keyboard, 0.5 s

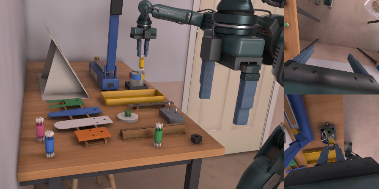R 18 266 1375, 1 100 0, 91 -1 42, 22. L 148 172 487, 0 100 0, 27 0 -96, 110. Base. Camera 438, 2 32 95, 100 -6 0

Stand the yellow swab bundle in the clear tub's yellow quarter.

R> f33 s1 x2
